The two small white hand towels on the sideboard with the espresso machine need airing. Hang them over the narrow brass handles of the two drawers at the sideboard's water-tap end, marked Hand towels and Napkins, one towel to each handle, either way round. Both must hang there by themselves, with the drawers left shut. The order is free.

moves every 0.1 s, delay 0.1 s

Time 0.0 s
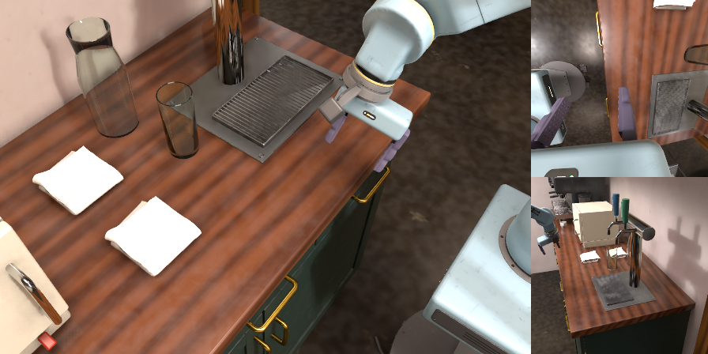C552 R524640375466593487414474545072e613556369

hold
R500497500
R500490500e500491500
R500482500e500482500
R500477500e500478500
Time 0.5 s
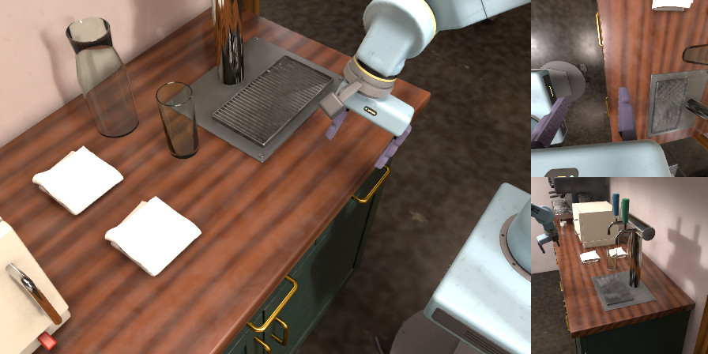C552 R524637375466593487414474545072e613554369

R500476500e501479500
R500479500e500480500
R500484500e498480500
R500493500e497487501
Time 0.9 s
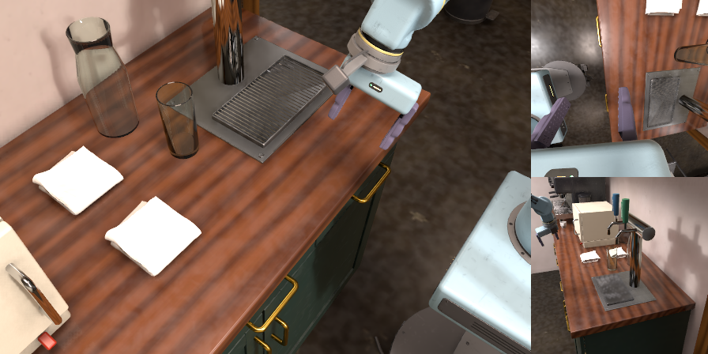C552 R524627375466593487414474545072e614545369

hold
hold
hold
hold
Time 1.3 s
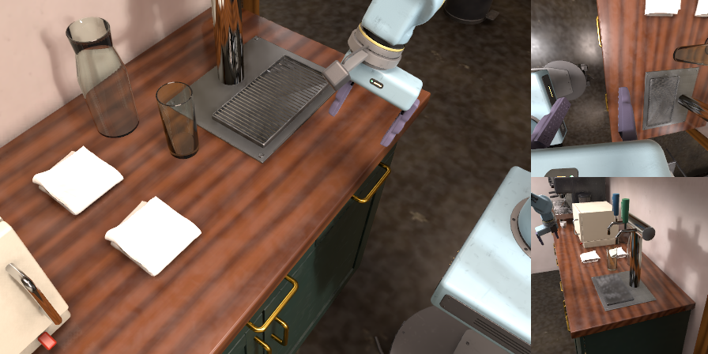C552 R524626375466593487414474545072e613541369

R491503493499501499497
R480508485498502498492
R469512477498502497500
R463514471498503497494
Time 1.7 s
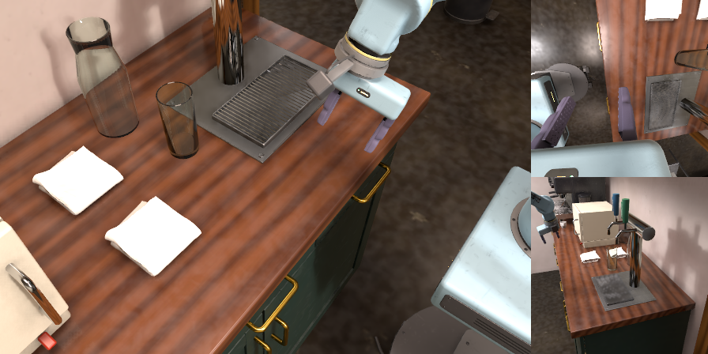C552 R518628371467594486415477547064e608542370

R460516469498504497500
R458516469497504497495
R458516470498504497500
R459517471498505496496
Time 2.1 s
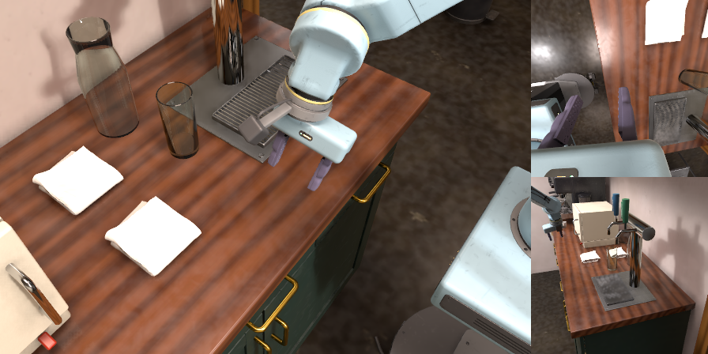C552 R500635357472595485416483552053e590548371

R458520475498505496500
R456524481499505497500
R457527490500505498500
R459530498500505498497
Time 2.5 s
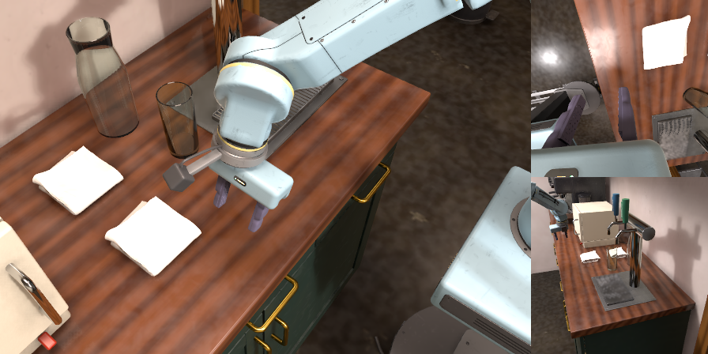C552 R482645347476596485420489559049e569558366

R460534508500504498500
R462536516500503499500
R465535519
R466536520
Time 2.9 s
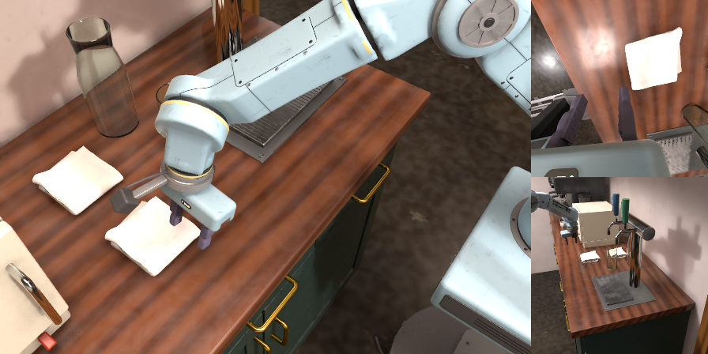C552 R465660350478597487423491563046e551573365

R473537517
R482537512
R491532507
R497523503
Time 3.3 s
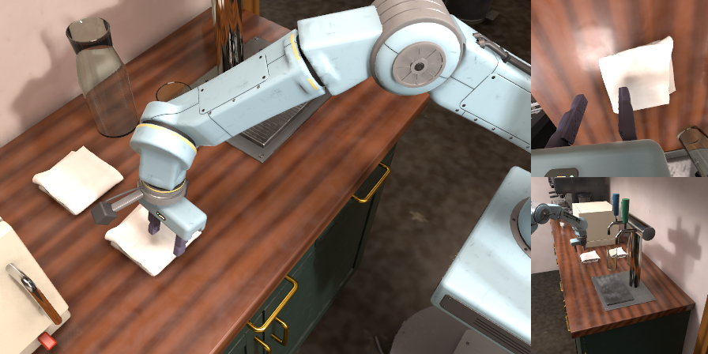C552 R454676356478597487423491563046e540589368

R500511501
R501504500
hold
hold
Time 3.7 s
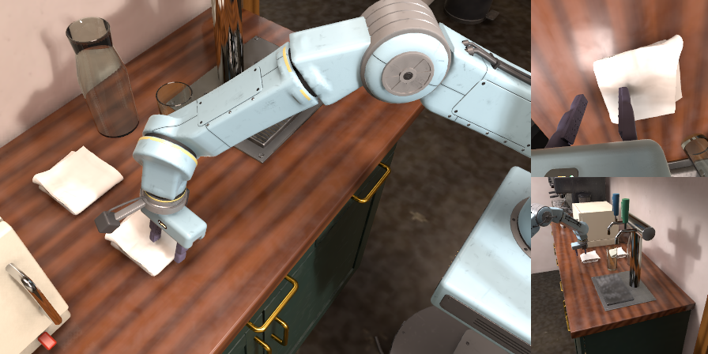C552 R454681357478597487423491563046e538593369

R500500500
R500502501
R501505501
R502506501500500499500
R502505500
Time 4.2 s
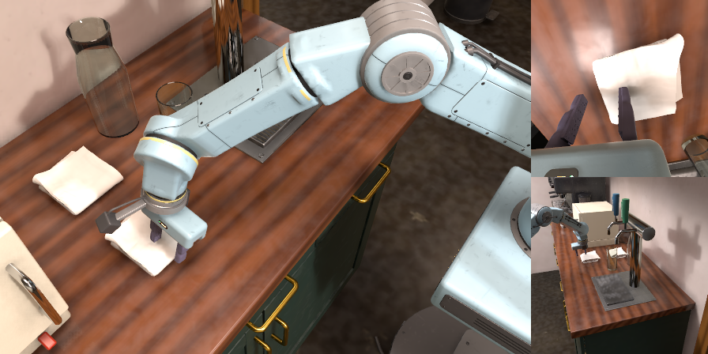C552 R454681357478597487423491563046e537593369

R501505500
R501505500
R500506500
R500506500
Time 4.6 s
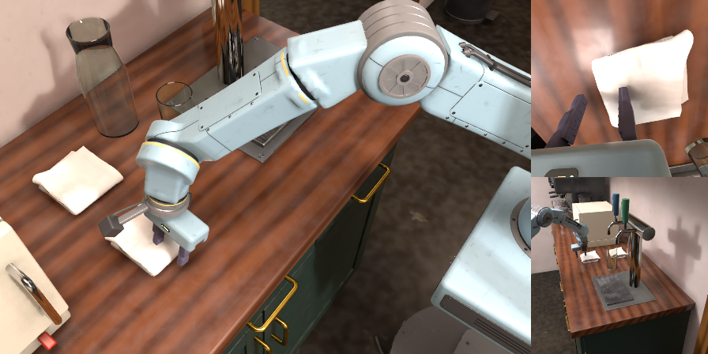C552 R455684357478597487423491563046e537594369

R500506500
R500505500
R500506500e499503505
R500506500e499503505
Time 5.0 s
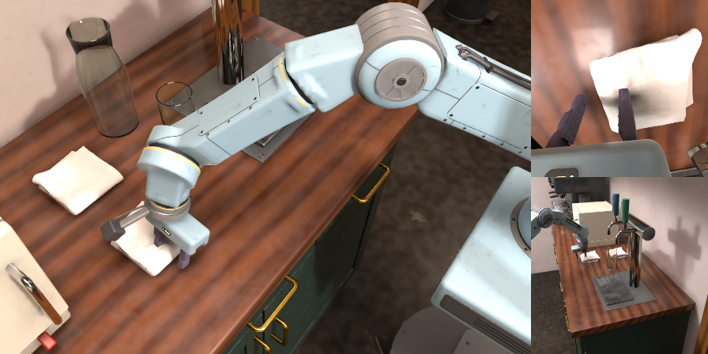C552 R455686357478597487423491563046e536595369

R500506501e499503502
R500506500
R500507500
R500500500
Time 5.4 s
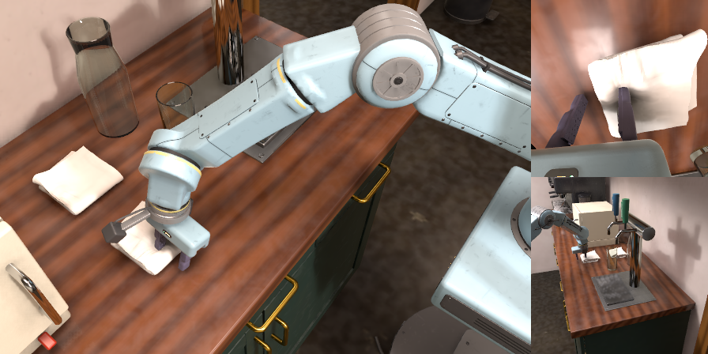C552 R455688357478597487423491563046e536596370

hold
R500501500
hold
hold
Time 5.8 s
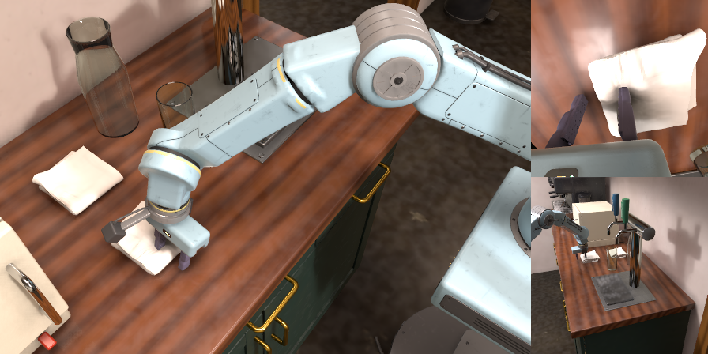C552 R455687357478597487423491563046e536596370

hold
R501502499499500500487
R502502498499500500472
R503502498
R503502497500500500471
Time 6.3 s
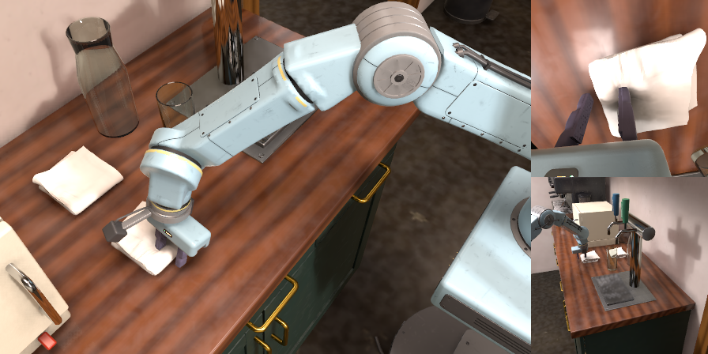C552 R455688357478596486423492563031e536596370

R502502497
R502502498500500500488
R502502498
R503502498
